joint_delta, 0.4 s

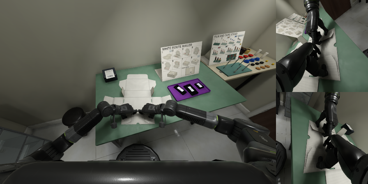R joints 38 45 -74 109 56 -36 -10, 347 -54 7, 5 13 -99, 36 92 14, 26, tips 16 18 106, 16 75 108, 6 44 74, -10 40 66, -21 39 60. L joints 13 33 -41 110 52 -55 -27, 346 56 7, 6 -13 -99, -38 91 -14, 26, tips 17 -18 106, 16 -75 108, 6 -43 74, -10 -40 66, -21 -39 60. Torso joints 359. Base. Head 0 52. Camera 67 -1 644, 62 0 -79, 0 -100 0

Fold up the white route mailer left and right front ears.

R516526511540516478512501t501499501i500500500m500500499r500500501l500500500 L504514523542511464520499t499500500i500500500m500500499r500500500l501500500 B500500500 E501500
